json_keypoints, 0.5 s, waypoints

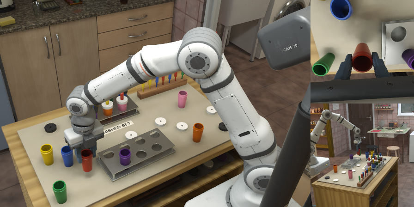R 436 391 1015, 1 1 -100, 5 -100 -1, 38. Base. Camera -305 631 1815, 66 -44 -61, -53 -85 5
{"arm": {"points": [434.7, 389.6, 1134.6, 434.3, 420.1, 1014.9, 437.0, 362.0, 1014.3]}, "base": [0.0, 0.0, 0.000]}

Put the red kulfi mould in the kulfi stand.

{"arm": {"points": [465.3, 298.5, 1179.5, 465.0, 325.3, 1059.6, 467.4, 273.6, 1059.3]}}
